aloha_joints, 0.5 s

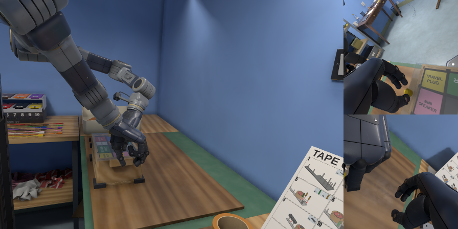R joints 83 97 -138 136 7 -44 94, 319 -268 164, 0 0 -100, 100 1 0, 24, tips 15 27 124, 24 66 125, 6 66 125, -10 40 66, -21 39 60. L joints 1 73 -96 77 111 -61 -69, 315 -138 156, -2 -3 -100, 70 71 -3, 17, tips 15 -29 125, 25 -61 125, 6 -61 125, -10 -42 56, -22 -42 51. Torso joints 672. Base. Camera 172 -905 462, 38 90 -22, 92 -38 8
[0.014, 1.274, -1.684, 1.346, 1.933, -1.066, -1.203, 0.17, 0.015, -0.029, 0.125, 0.025, -0.061, 0.125, 0.006, -0.061, 0.125, -0.010, -0.042, 0.056, -0.022, -0.042, 0.051, 1.454, 1.700, -2.417, 2.378, 0.122, -0.776, 1.648, 0.25, 0.015, 0.027, 0.124, 0.024, 0.066, 0.125, 0.006, 0.066, 0.125, -0.010, 0.040, 0.066, -0.021, 0.039, 0.060, 0.672, 0.000, 0.000, 0.000]

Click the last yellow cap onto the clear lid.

[-0.046, 1.277, -1.715, 1.335, 1.910, -1.026, -1.153, 0.25, 0.015, -0.027, 0.125, 0.024, -0.066, 0.125, 0.006, -0.066, 0.125, -0.010, -0.041, 0.063, -0.021, -0.039, 0.057, 1.452, 1.705, -2.413, 2.377, 0.129, -0.773, 1.648, 0.24, 0.015, 0.027, 0.124, 0.024, 0.065, 0.125, 0.006, 0.066, 0.125, -0.010, 0.040, 0.066, -0.021, 0.039, 0.059, 0.671, 0.000, 0.000, 0.000]
